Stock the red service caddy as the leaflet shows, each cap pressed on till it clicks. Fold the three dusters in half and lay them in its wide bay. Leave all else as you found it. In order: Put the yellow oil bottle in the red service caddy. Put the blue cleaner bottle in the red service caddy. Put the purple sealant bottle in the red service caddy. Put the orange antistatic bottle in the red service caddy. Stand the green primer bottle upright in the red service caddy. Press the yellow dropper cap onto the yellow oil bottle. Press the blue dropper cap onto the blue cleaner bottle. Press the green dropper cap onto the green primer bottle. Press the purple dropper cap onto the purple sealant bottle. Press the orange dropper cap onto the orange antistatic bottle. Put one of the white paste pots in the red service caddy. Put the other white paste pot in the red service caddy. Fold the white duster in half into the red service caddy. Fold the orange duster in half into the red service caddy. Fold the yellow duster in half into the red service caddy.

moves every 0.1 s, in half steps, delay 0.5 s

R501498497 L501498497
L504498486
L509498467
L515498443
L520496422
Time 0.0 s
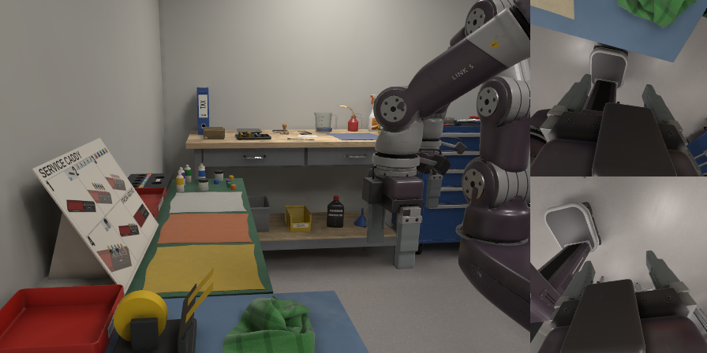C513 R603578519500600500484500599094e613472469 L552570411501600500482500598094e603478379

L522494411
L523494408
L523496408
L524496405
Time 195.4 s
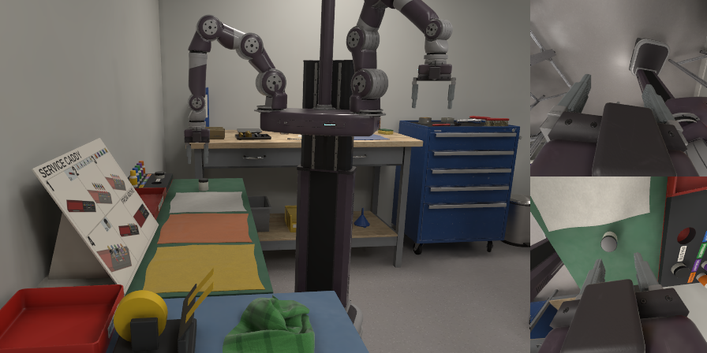C513 R438583658500600500401500489054e449456661 L633523591500600500406500535094e598428638

Re497504499
hold
hold
R499506498
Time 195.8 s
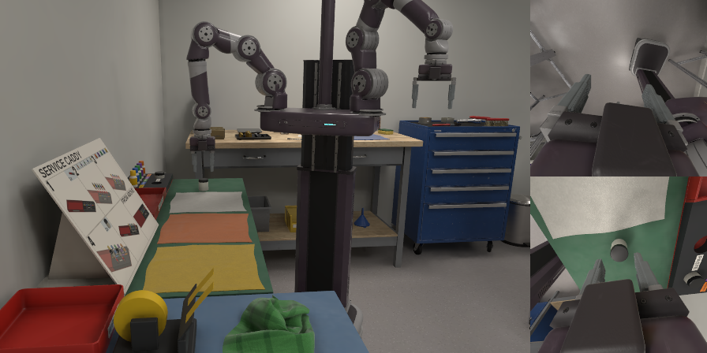C513 R441591656500600500401500489054e444463658 L632523591500600500406500535094e598429639

R499516498
R499524498
R499526498
R502530499
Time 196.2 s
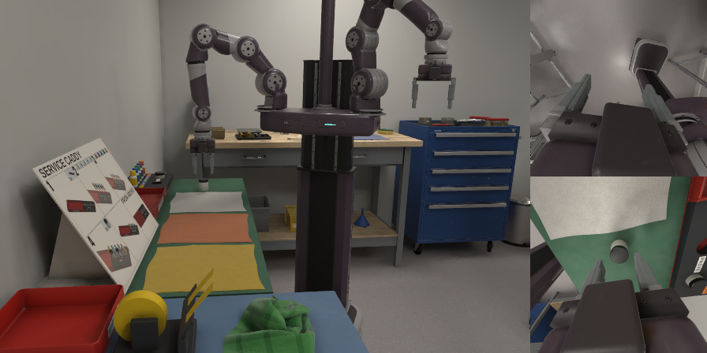C513 R441591656500600500401500489054e444464658 L633523591500600500406500535094e598429639

R502530499
R500522500
R500512500
R500504500
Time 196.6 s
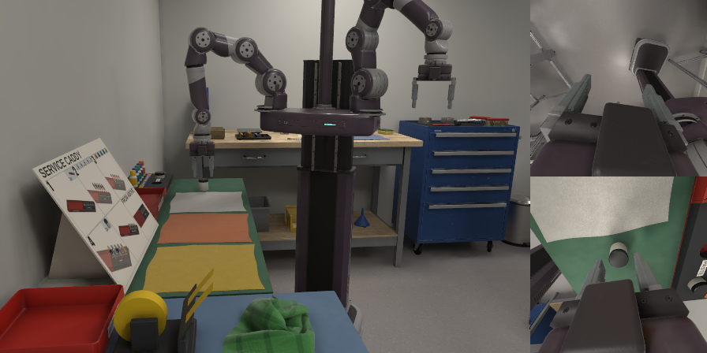C513 R441596656500600500401500489054e442468657 L632523591500600500406500535094e598429638

hold
R503500501
hold
R502498499500500500493
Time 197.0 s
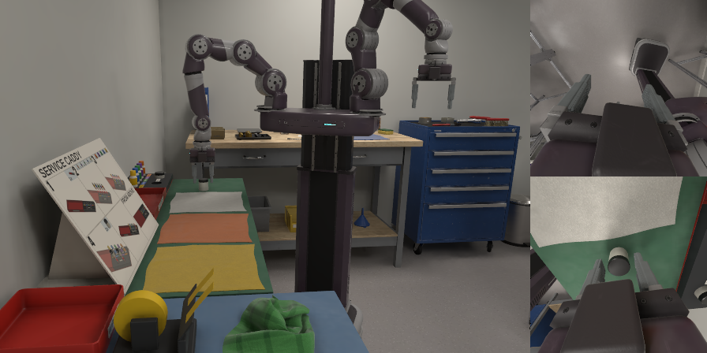C513 R441601656500600500401500489054e440473656 L632523591500600500406500535094e598429638

hold
R500498500500500500493
hold
R503500501500500500493
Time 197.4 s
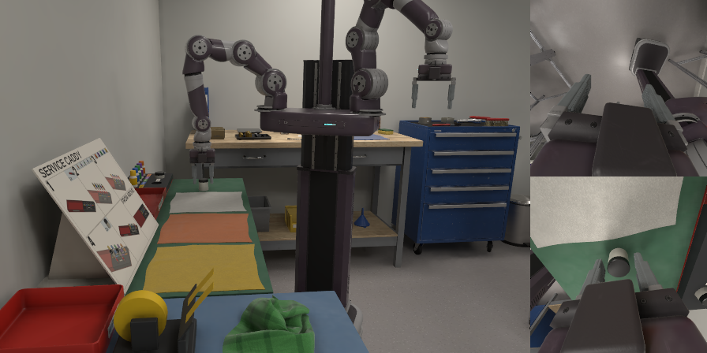C513 R441601656500600500401500489054e440474656 L632523591500600500406500535094e598429638

hold
R503498501500500500493
hold
hold
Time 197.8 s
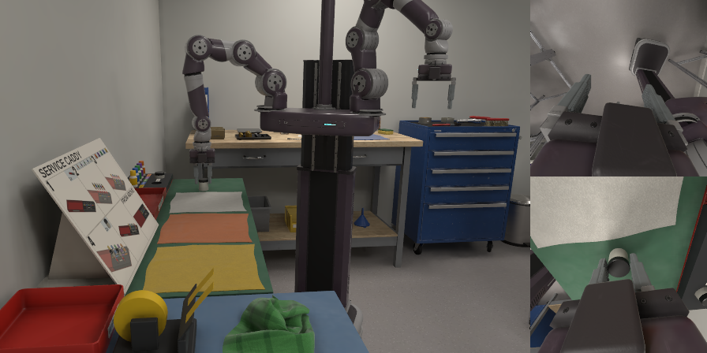C513 R441601656500600500401500489040e440474656 L632523591500600500406500535094e598429639

R500500500500500500504
hold
hold
hold
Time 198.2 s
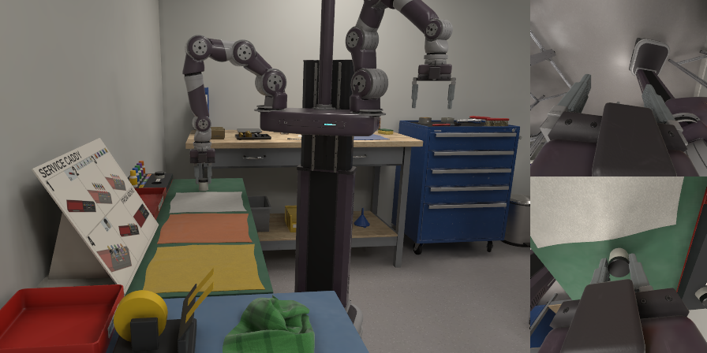C513 R441601656500600500401500489037e440474656 L632523591500600500406500535094e598429638

hold
R500482500
R500462500
R503440501
R503428501
R492430501
R480440499
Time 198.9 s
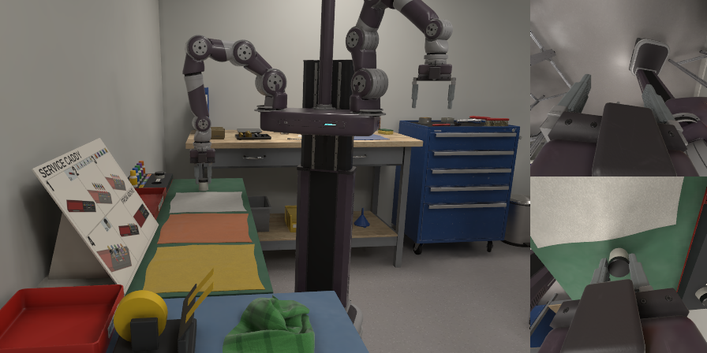C513 R441600656500600500401500489037e440473656 L632523591500600500406500535094e598429638

R460460500500500500500
R441480500
R428492501
R423496498
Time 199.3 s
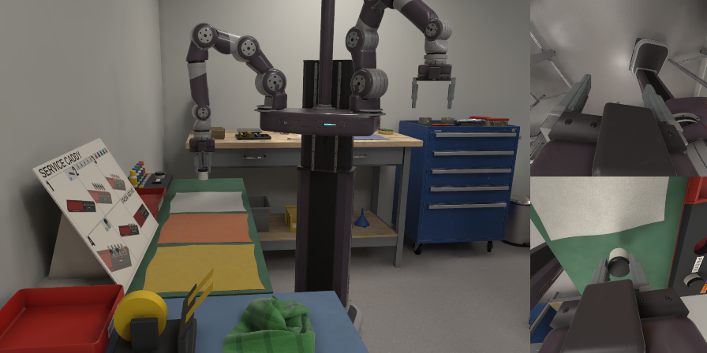C513 R440587656500600500401500489037e447460658 L633523591500600500406500535094e598429639

R423498498
R421500499
R423500498
R423498498501500502500
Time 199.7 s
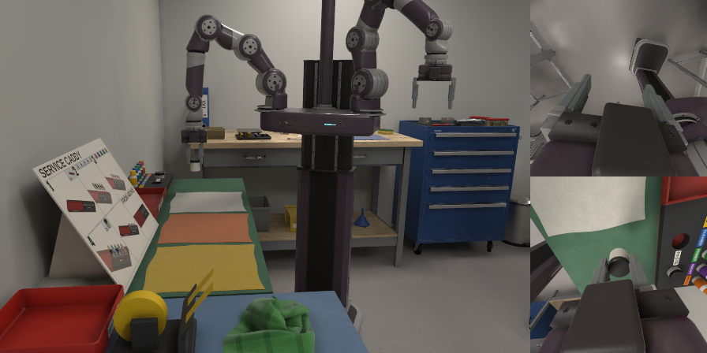C513 R429581656500600500401500489037e447456661 L632523591500600500406500535094e598429638

R421498499
R425502500
R442518500
R461534499
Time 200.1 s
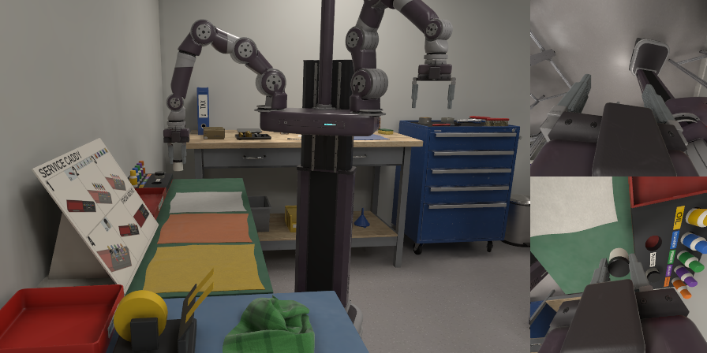C513 R413581655501600500401501489037e442461662 L632523591500600500406500535094e598429638

R483536500
R496528499
R503516501
hold
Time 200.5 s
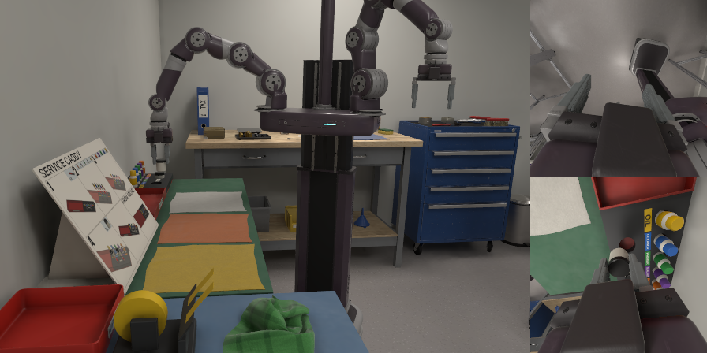C513 R398583655501600500401501489037e437468663 L632523591500600500406500535094e598429638

hold
hold
hold
R502500499
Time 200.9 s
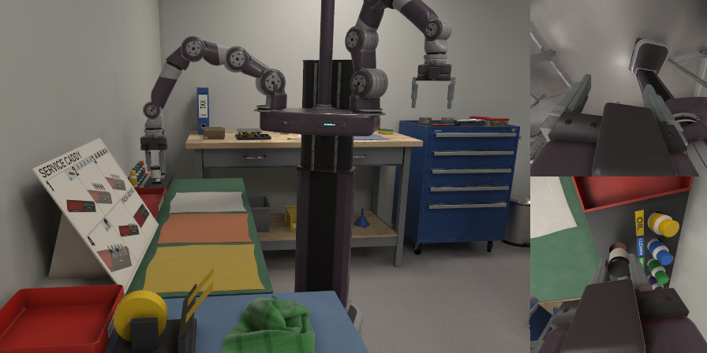C513 R395589655500600500401500489037e434475663 L632523591500600500406500535094e598429638

R502502499
R502506499
R503508501
R504508501
R503508501
R502508499
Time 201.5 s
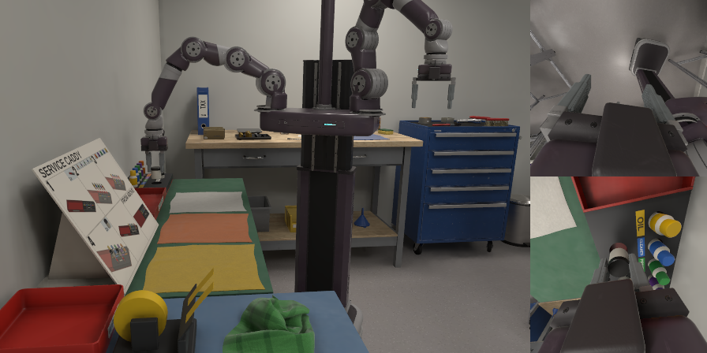C513 R395590655500600500401500489037e434475663 L632523591500600500406500535094e598429639

R502508499
R502508499
R503508501
R503508501
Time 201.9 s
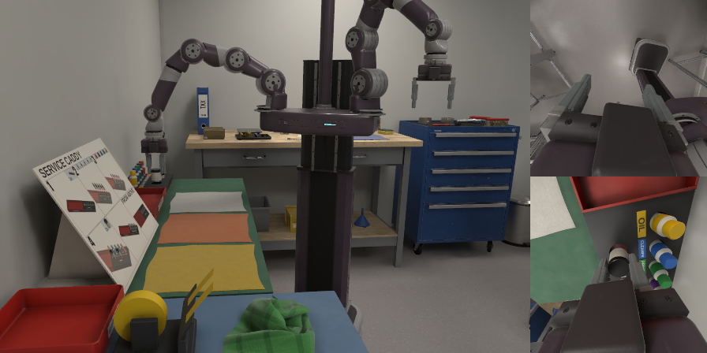C513 R395592655500600500401500489037e434477663 L632523591500600500406500535094e598429639

R503508501
R500508500
R500510500
R502510499
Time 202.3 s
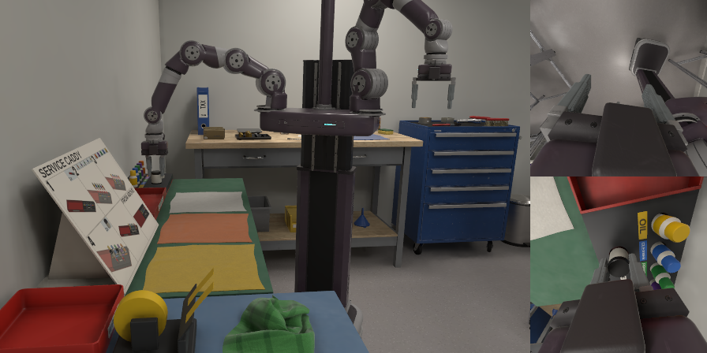C513 R395594655500600500401500489037e433478663 L632523591500600500406500535094e598429638

R503508501
R503508501
R503508501
R502508499
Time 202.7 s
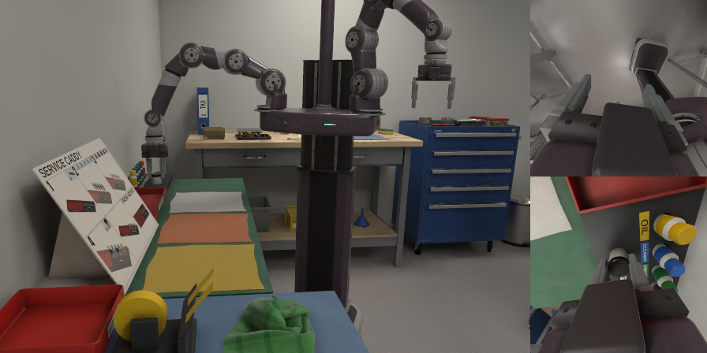C513 R395596655500600500401500489037e432481662 L632523591500600500406500535094e598429638

R502508499
R502506499
R502498499
hold
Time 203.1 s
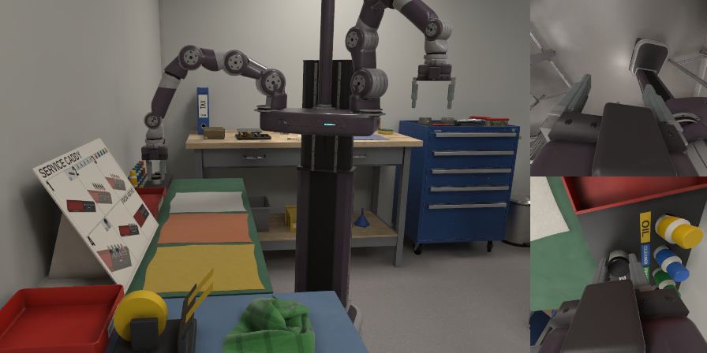C513 R395599655500600500401500489037e432482662 L632523591500600500406500535094e598429638

hold
R503498501
hold
hold
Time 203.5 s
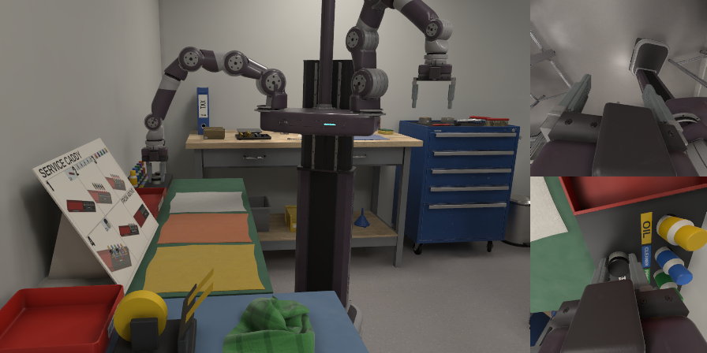C513 R395600655500600500401500489037e432483662 L633523591500600500406500535094e598429638

R503498501500500500517
hold
hold
hold
R502490499
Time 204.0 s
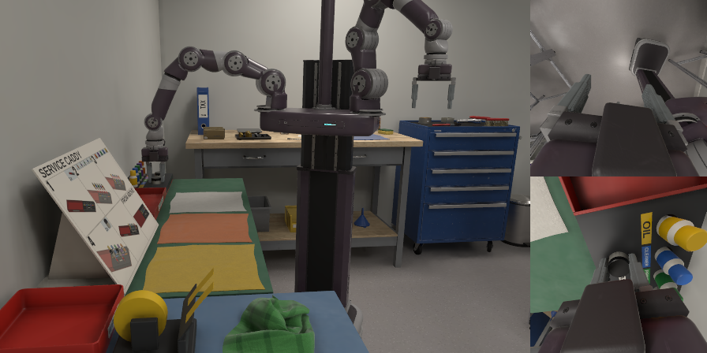C513 R395600655500600500401500489037e432483662 L632523591500600500406500535094e598429639

R502478499
R502464499
R503450501
R503442501
R503440501
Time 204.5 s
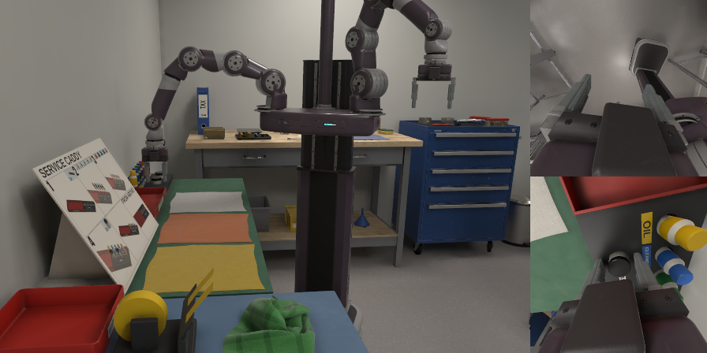C513 R395600655500600500401500489054e432483662 L632523591500600500406500535094e598429639

R502450499
R502464499
R500480500
R500490500
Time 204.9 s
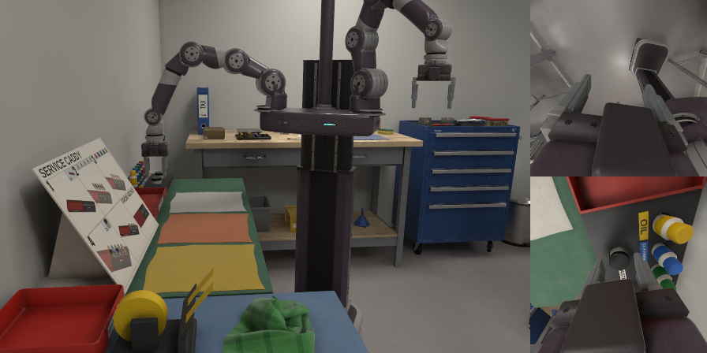C513 R395592655500600500401500489054e434475663 L632523591500600500406500535094e598429639

hold
R503498501
hold
hold
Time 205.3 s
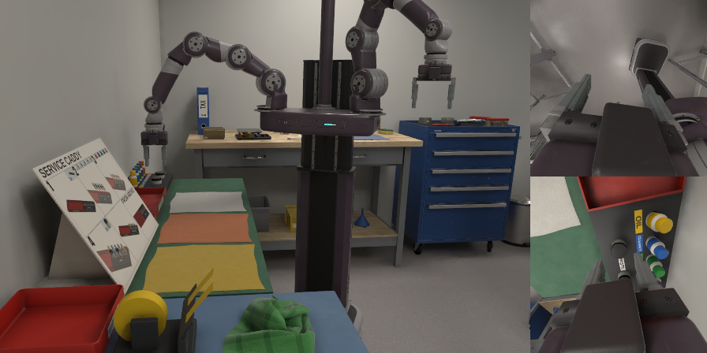C513 R395583655500600500401500489054e437469663 L632523591500600500406500535094e598429639

R512486498 L492506495500492500500
R523474494e510486498 L481514488500484500496e505494490
R534462489e526462495 L470524483500476500500e505494483
R542454487e518474496 L466530476498470501500e508494480
R547454483500498500500e522474496 L459532475498468501497e506496475
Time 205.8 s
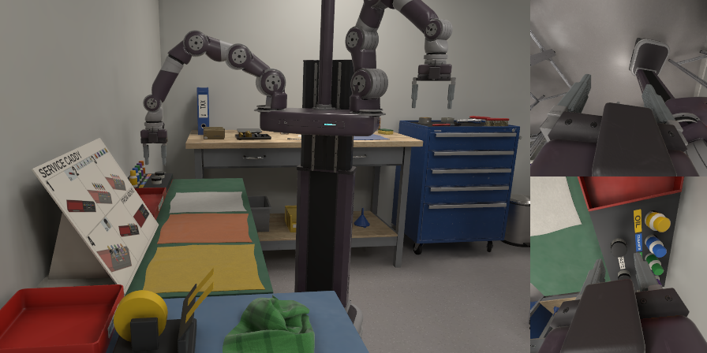C513 R395582655500600500401500489054e437469663 L632523591500600500406500535094e598429639

R547460478500494500500 L457530475499466503495
R547470470500484500500 L457530475499466503500
R544480463500476500500 L457532475498466501497
R544490458499472498500 L457532475498466501500
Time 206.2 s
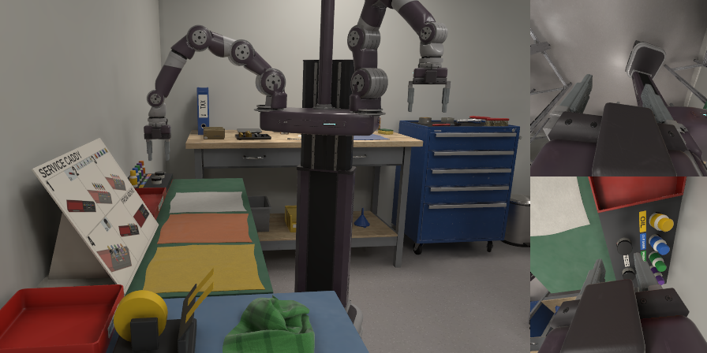C513 R401576653500600500401500489054e442462662 L626527588501600500402501520090e599428636

R544494456499472498500 L456530473499466503497
R543494454499472498500 L456530473499466503500
R545494454500470500503 L455530476498466501500
R543494454500470500500 L457530475498466501500
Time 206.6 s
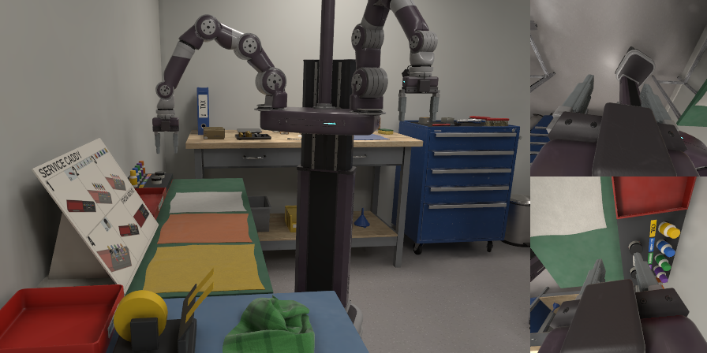C513 R410569647499600500402499479054e449455659 L617534583501600501400501496082e600428630

R544494456499472498500 L457530475499466503495
R544494456499472498500 L457530475499466503500
R544494456499472498500 L457530475498468501500
R544494456500472500500 L457530475498468501500
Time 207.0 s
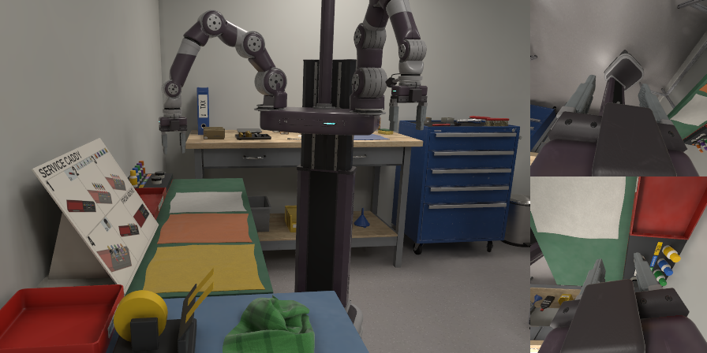C513 R419568638500600500409500459055e454452653 L608540578501600501404501472079e599431623

R544494456498472501500 L455530476499466503495
R544494456497472499500 L455530476499466503500
R544494456499472498500 L455530476497466503497
R544494456499470498500 L455530476496466501500
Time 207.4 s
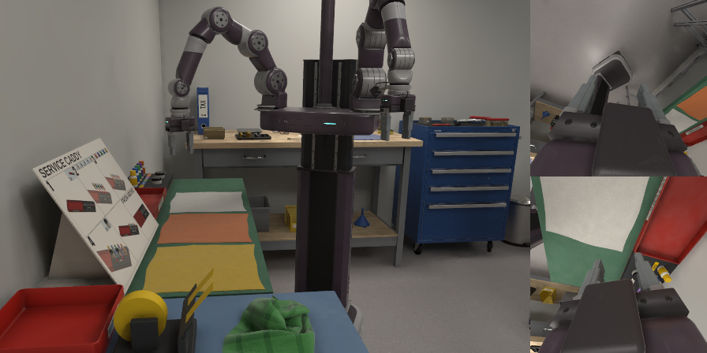C513 R428568628500600501419500441057e459450647 L599547573501600501414501450074e596434614

R544494456498472501503 L458530477498466501500
R544494456498472501500 L457530475499466503500
R543494454499472498500 L455530476499466503495
R541492455499472498500 L455530476498466501500
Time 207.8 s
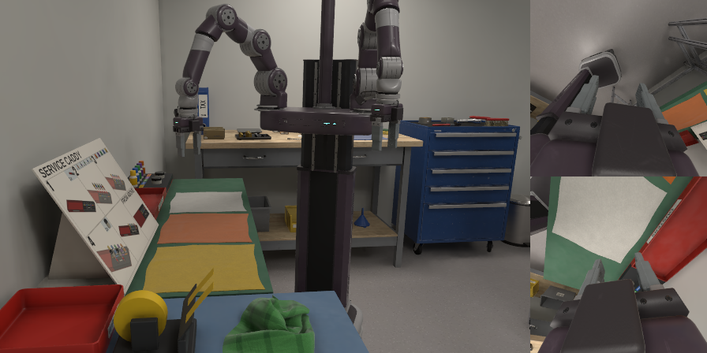C513 R437567618500600501433500426057e464449641 L589553567500600501428501430066e592438606

R540494458499472498500 L458528477498468501500
R531496469499478498500 L469520484499476503500
R521496482500486500500 L481512490499484503500
R512496493 L492504495
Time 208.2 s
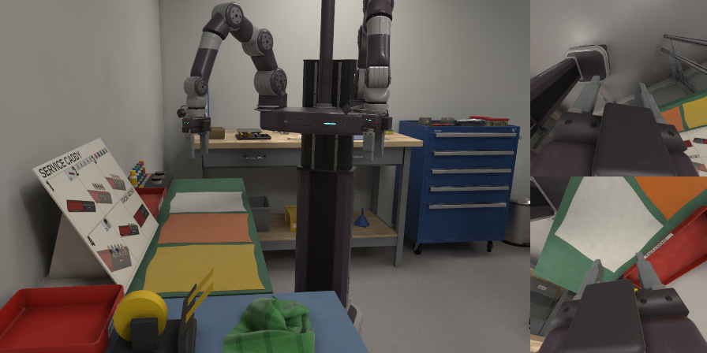C513 R445566609500600500450500414060e470449636 L580560562500600500447501415061e587444599

hold
hold
L501500502
hold
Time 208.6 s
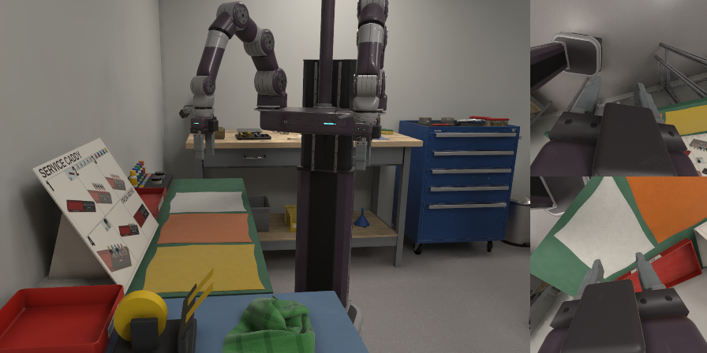C513 R452565601500600501464501407060e474449632 L573565559500600500464500407061e582448595

hold
R499500503 L501498504
hold
L499496504
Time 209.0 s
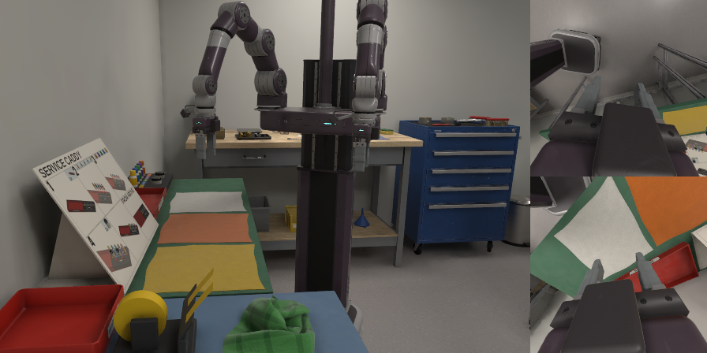C513 R452565601500600501465501406060e475449632 L573565558500600500464500407061e582449594

hold
R501498502 L501498502
L503500501500498500500
B501501498
B502503492
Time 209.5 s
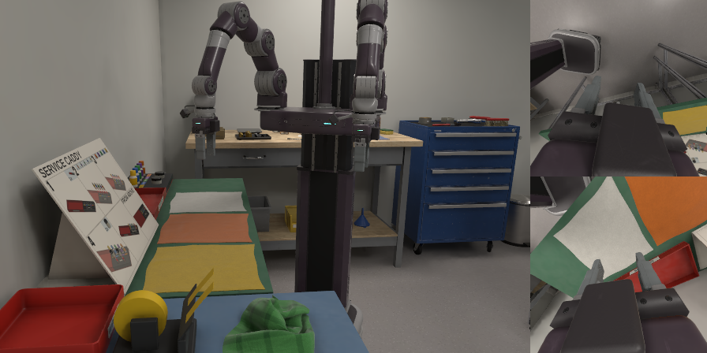C513 R452565601500600501465501407060e474449632 L573565559500600500464500407061e582448595

L501498502 B505506483
B507509473
B510513463
B513516455
